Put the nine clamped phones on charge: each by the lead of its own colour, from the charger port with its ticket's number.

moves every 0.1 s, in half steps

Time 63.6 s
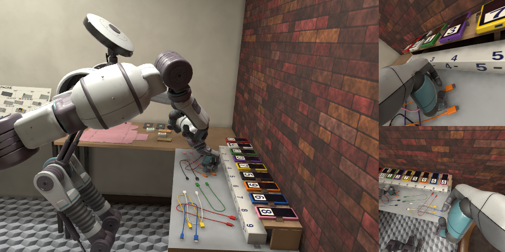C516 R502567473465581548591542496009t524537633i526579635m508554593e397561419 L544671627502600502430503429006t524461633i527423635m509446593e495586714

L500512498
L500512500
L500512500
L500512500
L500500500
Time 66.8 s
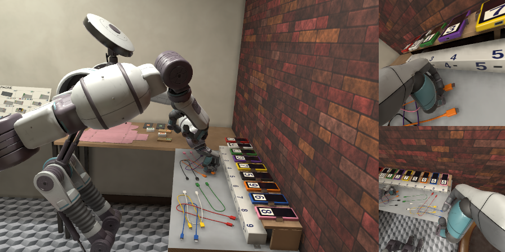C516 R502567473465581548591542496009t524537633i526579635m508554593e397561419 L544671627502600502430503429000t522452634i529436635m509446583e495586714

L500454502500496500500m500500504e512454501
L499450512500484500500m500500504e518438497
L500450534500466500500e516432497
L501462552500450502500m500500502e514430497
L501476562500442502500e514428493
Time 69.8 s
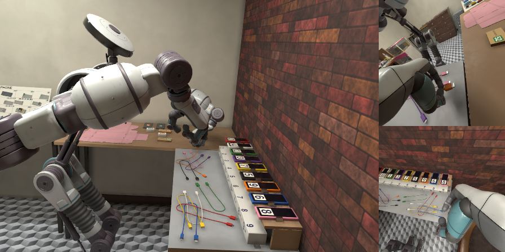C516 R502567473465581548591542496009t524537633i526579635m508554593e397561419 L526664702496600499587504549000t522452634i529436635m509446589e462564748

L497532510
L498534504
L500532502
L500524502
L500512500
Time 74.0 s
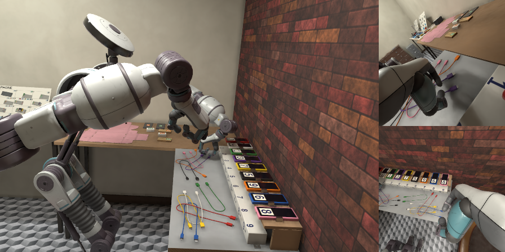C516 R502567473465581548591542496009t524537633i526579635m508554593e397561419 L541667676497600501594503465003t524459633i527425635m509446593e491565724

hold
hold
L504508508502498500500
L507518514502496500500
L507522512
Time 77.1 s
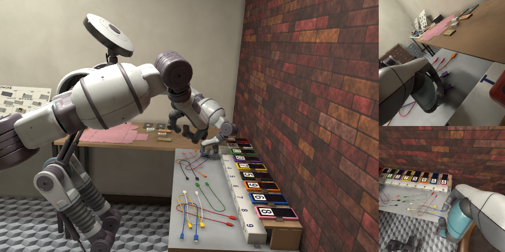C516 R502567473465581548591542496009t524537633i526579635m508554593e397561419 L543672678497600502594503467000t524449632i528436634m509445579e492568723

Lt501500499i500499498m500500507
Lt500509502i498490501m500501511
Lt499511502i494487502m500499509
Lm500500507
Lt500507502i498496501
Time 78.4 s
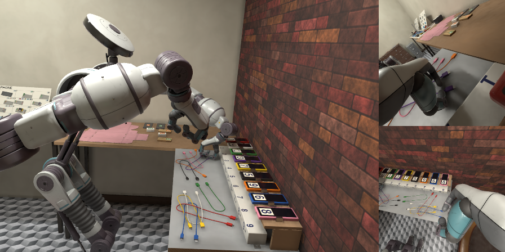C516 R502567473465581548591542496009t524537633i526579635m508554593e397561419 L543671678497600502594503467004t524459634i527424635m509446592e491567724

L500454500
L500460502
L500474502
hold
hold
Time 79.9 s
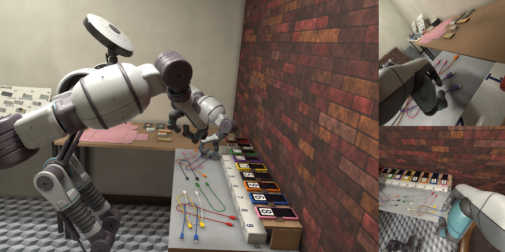C516 R502567473465581548591542496009t524537633i526579635m508554593e397561419 L542667675497600502592503461004t524459634i527424635m509446592e492565723

L511522521
L509520514
L504520506
L500520502
L500512500
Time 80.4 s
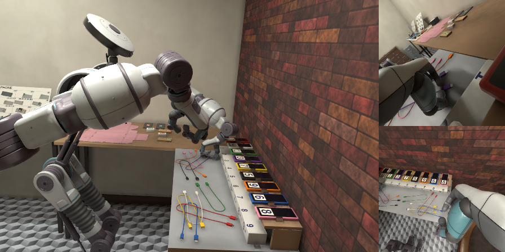C516 R502567473465581548591542496009t524537633i526579635m508554593e397561419 L544673679497600501592503462004t524459634i527424635m509446592e492568722

hold
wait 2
L500498498t500497500i500503500
Lt500495500i501505500
hold
L498498500t500496500i501505500
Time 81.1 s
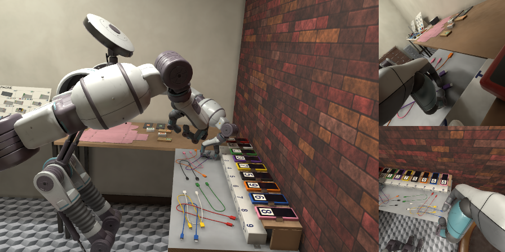C516 R502567473465581548591542496009t524537633i526579635m508554593e397561419 L544673679497600501593503462000t524455634i527429635m509446592e492568722

Lt500497500i500505500
L500500500t500496500i500505500
Lt500496500
Lt500499500i500501500
Lt501498498i501504498m500500499
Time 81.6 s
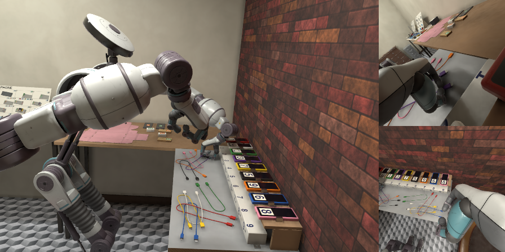C516 R502567473465581548591542496009t524537633i526579635m508554593e397561419 L544673679497600501593503462000t524452634i527433636m509446592e492568722

Lt500497498i501505498m500500498
hold
Lt500495498m500500498
L500498500t501494497i501505497m500500498
L500488500m500500497
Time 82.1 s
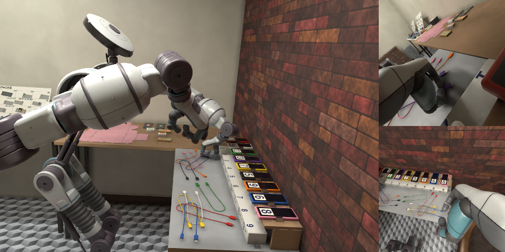C516 R502567473465581548591542496009t524537633i526579635m508554593e397561419 L544673679497600501593503462000t524452634i528434636m509446590e492568723

L500476500t501493497i501506497m500500497
L498462500t501493496m500500496
L494454494500504502500t501492496i501507496
L493444476500516502500m500500497
L493438454500526502500e517460483
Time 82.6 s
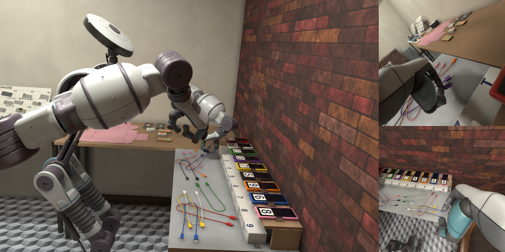C516 R502567473465581548591542496009t524537633i526579635m508554593e397561419 L543664678497600501591503460000t524452634i528434636m509446585e491563724

L497446440500532504500t502491495i502509495m500499497e530444464
L500458434500536504500t502490495e538450454
L502468436500536504500t502489494m500500499e534468456
L501476440500536506500i501510494e530476458
L503474442498534504500t501488494e529456452
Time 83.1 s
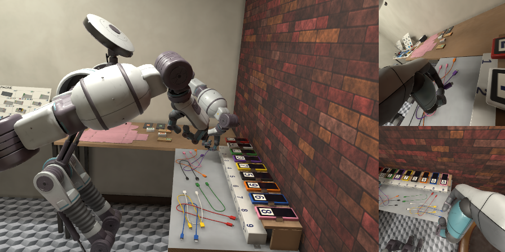C516 R502567473465581548591542496009t524537633i526579635m508554593e397561419 L543651660494600503572506431000t524452634i528434636m509445582e499552714

L499480442498534504500t502488493i503511493e529452448
L501480440498536504500m500500498
L501484438498536504500m500499497
L503488438498534502500t502487493
L502492436496534502500t502490495i494507496m500499498
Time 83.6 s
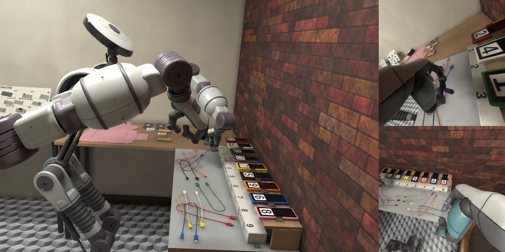C516 R502567473465581548591542496009t524537633i526579635m508554593e397561419 L543646644492600503545507411000t523449632i535437634m509444580e507544701

L502496430496534504500
L502498428496534504500i496509495e525492445
L510500431498530502500
L517500441498522500500t507494497i502508495m500500501
L526502455498514500500t506496499i501505497m500501502
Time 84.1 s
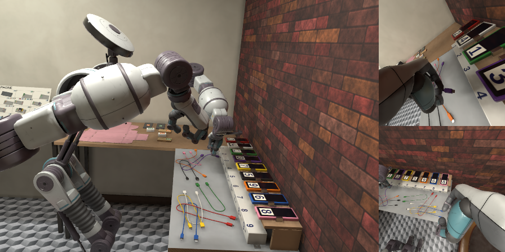C516 R502567473465581548591542496009t524537633i526579635m508554593e397561419 L545645626490599504518505402000t518449632i528436636m509444579e513543687

L534506468498510500500t506497499i501504497m500501504
L541506480m500501505
L543506488m500501505
L542504494
L536504498m500500502
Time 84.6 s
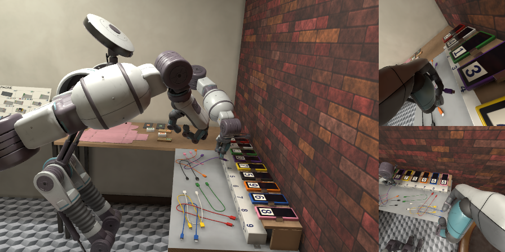C516 R502567473465581548591542496009t524537633i526579635m508554593e397561419 L556647620489599503514505401000t519450632i528436636m509446585e516546679

L522502503
Lm500500501
hold
hold
hold
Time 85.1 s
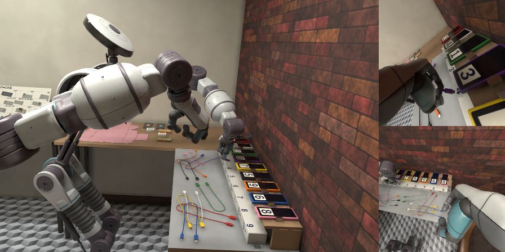C516 R502567473465581548591542496009t524537633i526579635m508554593e397561419 L559647621490599503514505401000t519450632i528436636m509446587e516546678

L500500498500488500500e502496492
L500500498502474500500e505488478
L502500498504468500500e506486472
L502500498504468502500
L504498498502470502500m500500501
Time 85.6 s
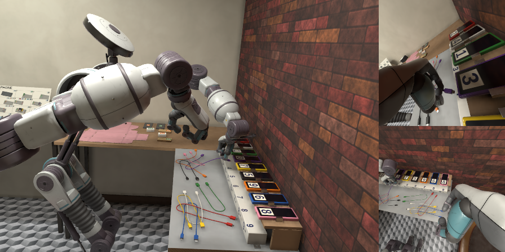C516 R502567473465581548591542496009t524537633i526579635m508554593e397561419 L559647620489599503535507406000t518450632i528436636m509446587e517545674

L502500500502470500500
L502502500504470500500
L502500500504470500500e503510490
L502500498502470500500
L502500498502470502500
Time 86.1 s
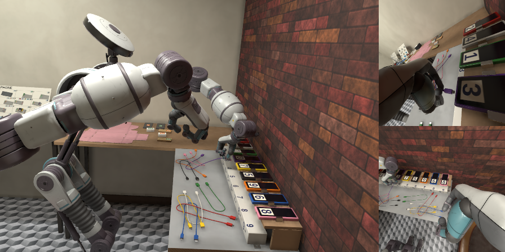C516 R502567473465581548591542496009t524537633i526579635m508554593e397561419 L559647620489599503560509420000t518450632i528436636m509446588e518548672

L500502500502470502500i500504498
L502500500502472500500
L502500502502482500500
L500500500
hold
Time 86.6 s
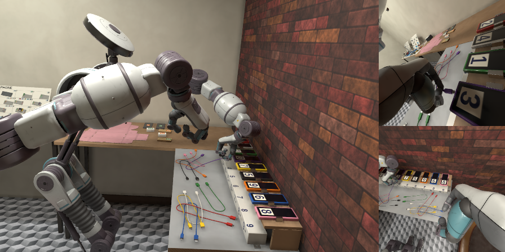C516 R502567473465581548591542496009t524537633i526579635m508554593e397561419 L560647620488599502574511433000t518450633i528436636m509446588e518551672

hold
hold
L500500502502506494500
L500500502503512488500
L498498500503516486500
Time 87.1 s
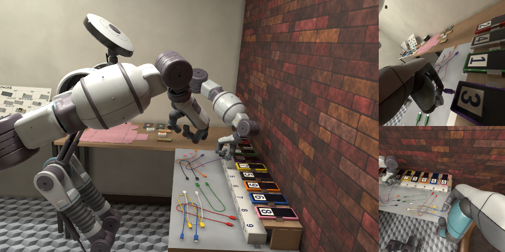C516 R502567473465581548591542496009t524537633i526579635m508554593e397561419 L560647620492600504571508430000t518450633i528436636m509446588e518549673

L496498502505520484500
L498500502507520484500
L498500502507518484500
L498500500505514486500e498478498
L498498502505512490500
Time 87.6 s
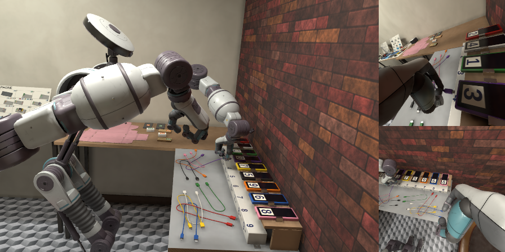C516 R502567473465581548591542496009t524537633i526579635m508554593e397561419 L560647621507599509560503420000t518450633i528436636m509446588e517543674

L500500500504508494500
hold
hold
hold
L504500502502498500500
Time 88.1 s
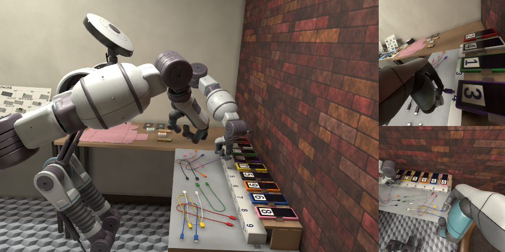C516 R502567473465581548591542496009t524537633i526579635m508554593e397561419 L560647621511599511557503418000t518450633i528436636m509446588e517542673

L506500502
L508500500502498500500
L508500500
L510502499
L510500501
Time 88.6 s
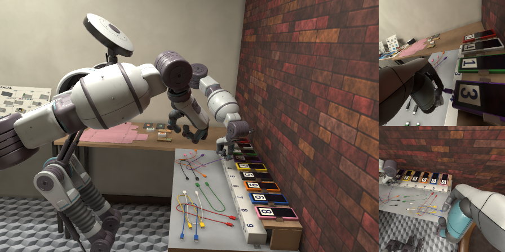C516 R502567473465581548591542496009t524537633i526579635m508554593e397561419 L562647621511599512558504418000t518450633i528436636m509446588e517543671

L508500502
hold
hold
hold
L512500501m500500501
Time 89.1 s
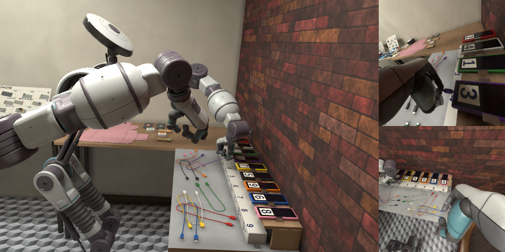C516 R502567473465581548591542496009t524537633i526579635m508554593e397561419 L562647621511599512558504418000t518450633i528436636m509446588e517543671

L516500501
L518500501
L518500499
L516500501500500498500
hold
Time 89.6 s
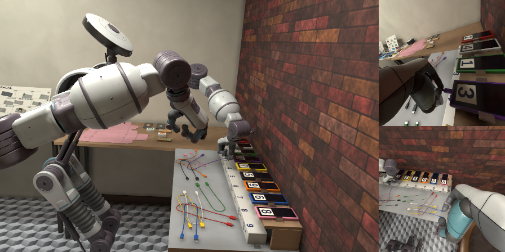C516 R501567473465581548591541496009t524537633i526579635m508554593e397561419 L564647621511599512557503418000t517449633i528435636m509446588e518543670

hold
L512502503
L510502503t507500500i501501498m500500501
L506502504t506506500i500495499m500500503
L504502504t505509501i499490499
L502502502t505510501m499500503
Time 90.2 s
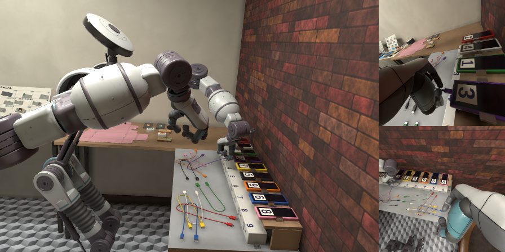C516 R502567473465581548591542496009t524537633i526579635m508554593e397561419 L563647621512599512557503418000t518453632i527428635m509446591e518543671

L502498502t507510502
L498498500t507507501
L494494500t506504501m500500501
L488482499
L480470499
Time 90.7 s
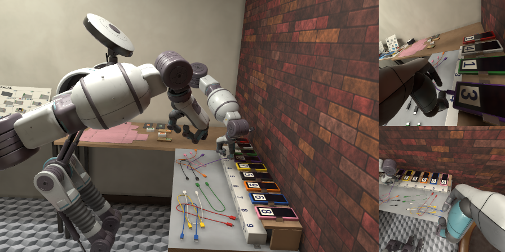C516 R502567473465581548591542496009t524537633i526579635m508554593e397561419 L562645621512599512557503418007t527462634i527425635m508446593e517542672

L471474514500498502500t500498500
L468484534498494502500t498497499e486476539
L465496560496488502500t497497499e479486563
L466504580494482502500e472496582
L463512590494478504500t499499500
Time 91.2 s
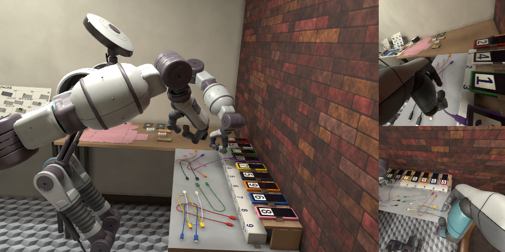C516 R502567473465581548591542496009t524537633i526579635m508554593e397561419 L552642635510599510566501425004t524459633i527425635m508446593e512537686

L461512594494474506500
L459512594494472506500
L461512594492470504500
L461512594494468506500e449508587
L461512594494470506500e446506581
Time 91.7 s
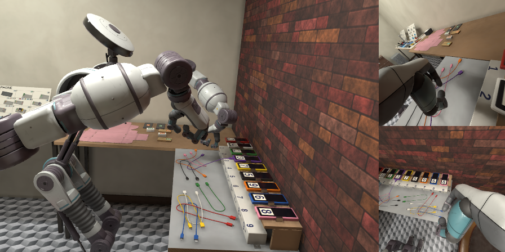C516 R502567473465581548591542496009t524537633i526579635m508554593e397561419 L541646660503600506584501445004t524459633i527425635m508446593e500540711

L463510592494472506500e446508575
L463514588496474506500
L470518574496480504500
L475524559498484504500
L482536543498488504500
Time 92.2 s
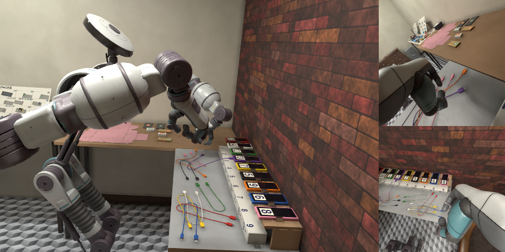C516 R502567473465581548591542496009t524537633i526579635m508554593e397561419 L533650679498600502592502462004t524459633i527425635m508446593e486544728

L488548529500490502500
L495556516500494502500e502520500
L498556508
L500550502
L498542500
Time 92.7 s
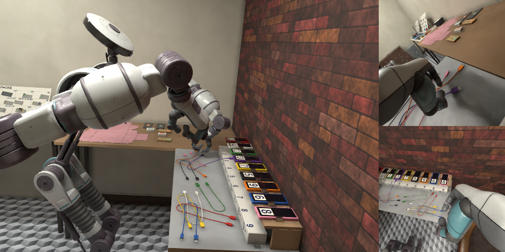C516 R502567473465581548591542496009t524537633i526579635m508554593e396561419 L531665683496600502594504466004t524459633i527425635m508446593e487550728

L500522498
hold
hold
hold
L504510508
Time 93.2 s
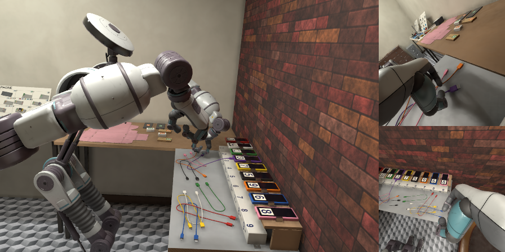C516 R502567473465581548591542496009t524537633i526579635m508554593e397561419 L531667683497600502594504466004t524459633i527425635m508446593e488552728

L509520514500498498500
L507522512
L504520508e500522502
L500518502e498530504
L500516500e496526504
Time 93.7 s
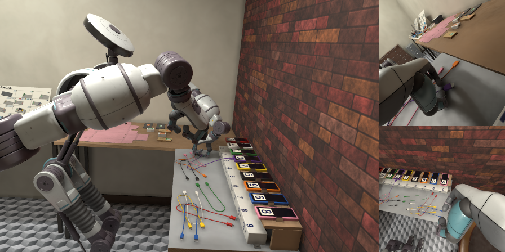C516 R502567473465581548591542496009t524537633i526579635m508554593e397561419 L532673685497600502594503467004t524459633i527425635m508446593e487557728

L500508500e500512500
Le500504500
hold
hold
L500498500t500499500i500501500
L500494500t500496500i500504500
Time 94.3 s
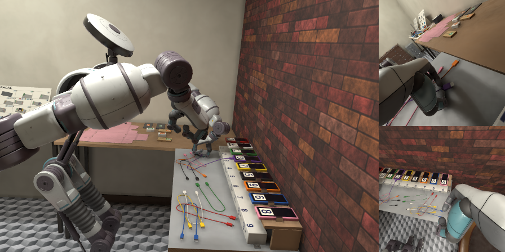C516 R502567473465581548591542496009t524537633i526579635m508554593e397561419 L532673685497600502594503467003t524459633i527425635m508446593e487558729

Lt500495500
Li501504500
Lt500496500i501504500
Li501504500
Lt500497500i500504500
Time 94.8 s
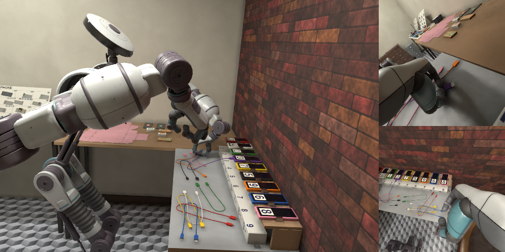C516 R502567473465581548591542496009t524537633i526579635m508554593e397561419 L532673685497600502594503467000t524453633i528431635m508446593e487558729

Lt500496500i500504500
Lt500496500
Lt501493496i501507496m500500498
Lt502485490i503515490m500501496
Lt504478484i505521484
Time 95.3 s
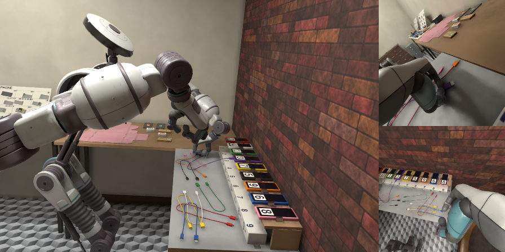C516 R502567473465581548591542496009t524537633i526579635m508554593e397561419 L532672685497600502594503467000t524451634i528433636m508446592e487558729

Lt504476484i505522484m500500496
L500498500m500500496
L500488500i505522485m500500496
L500474500i505522485m500500496
L500462500m500500496
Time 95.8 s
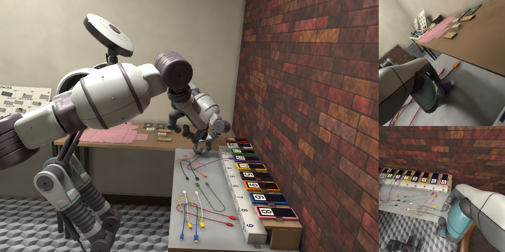C516 R502567473465581548591542496009t524537633i526579635m508554593e397561419 L532671686497600502594503467000t524451634i528434635m508446586e486557730

L500454500500502500500
L500436500500510502500m500500496
L500420496500520504500
L501426482500530504500e504460494
L500444468500536504500m500498498e515462481
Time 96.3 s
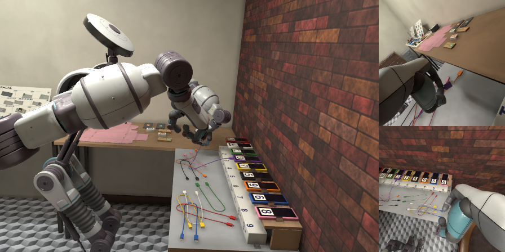C516 R502567473465581548591542496009t524537633i526579635m508554593e397561419 L532654685497600502590504457000t524451634i528434635m508446580e484548731

L502462456500536504500
L505474450500536504500
L501492450500536506500
L503496450500536504500
L501500450498536504500
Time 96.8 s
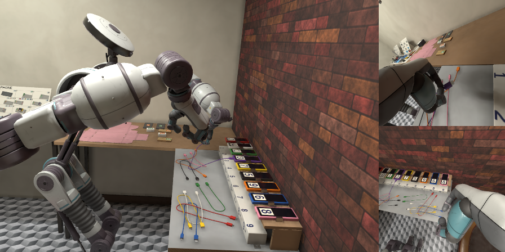C516 R502567473465581548591542496009t524537633i526579635m508554593e397561419 L533646671493600503568507427000t524451634i528434635m508444579e491544723

L501502450498536504500
L501504450498536502500e528488462
L503508448496536502500e526490465
L505510446496536502500
L507516448496536504500
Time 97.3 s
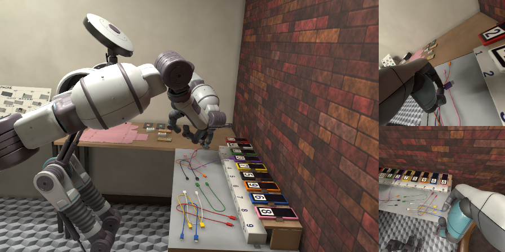C516 R502567473465581548591542496009t524537633i526579635m508554593e397561419 L533648659491600503542507410000t524451634i528434635m508444579e499543713

L511522451496534504500
L518530459498530502500
L524532469498522500500
L527534478498516500500
L529536488498510500500
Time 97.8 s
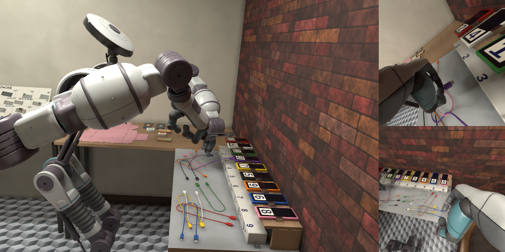C516 R502567473465581548591542496009t524537633i526579635m508554593e397561419 L539656647489599504515505401000t524451634i528434635m508444579e505546704

L532538494
L534536498
L532536498
L530532500e509514483
L524528501
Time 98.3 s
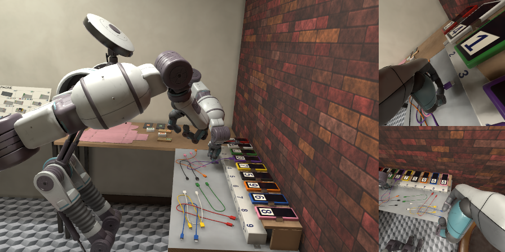C516 R502567473465581548591542496009t524537633i526579635m508554593e397561419 L547666647489599504513505401000t524451634i528434635m508444579e509552698

L514516501
hold
hold
L500498500
hold
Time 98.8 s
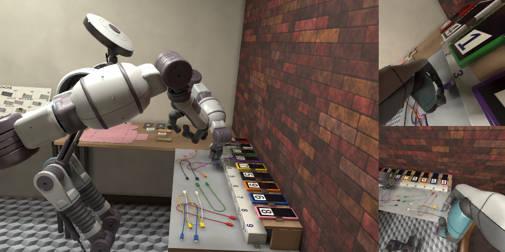C516 R502567473465581548591542496009t524537633i526579635m508554593e397561419 L549668647489599503513505401000t524451634i528434635m508444579e509553697

hold
L502500500500504496500
L504498500500510494500
L506498500500514492500
L506498500499514490500
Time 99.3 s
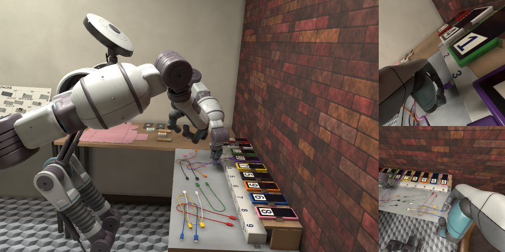C516 R502567473465581548591542496009t524537633i526579635m508554593e397561419 L551667647494600504506504400000t524451634i528434635m508444579e509552698

L506500500500510494500
L508498500500506496500
L508500498
L508500500
L512500499
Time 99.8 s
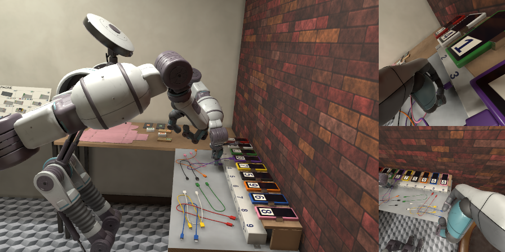C516 R502567473465581548591542496009t524537633i526579635m508554593e397561419 L552667647497600504502504400000t524451634i528434635m508444579e508552698

L514500501
L518500501
L522500501
L524500501
L526500501
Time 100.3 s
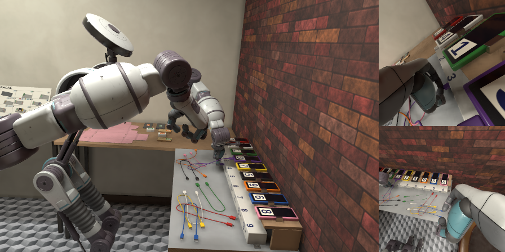C516 R502567473465581548591541496009t524537633i526579635m508554593e397561419 L555667647497600504502504400000t522451634i528434636m508444579e509552697

hold
Lt506476484i505523484
L522500501
hold
Lt507476484
L518500501t506483489i504516489m500501503
L514500499t504497496i501503496m500500507
L508500500t503507500i499492499m500503510
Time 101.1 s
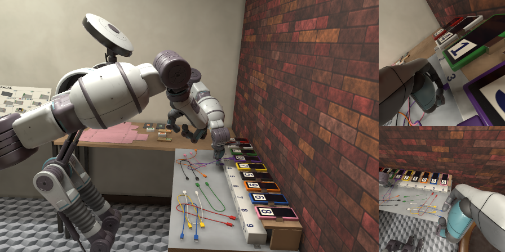C516 R502567473465581548591541496009t524537633i526579635m508554593e397561419 L555667647498600504502504400000t522451634i527433636m508445581e509552697

L504498500t503509500i499491499m500501506
L500498500t502510500i499490500m500500503
L492500500t500504500i499494501m500500503
L488494501i500499501m500501504
L486484501m500500505
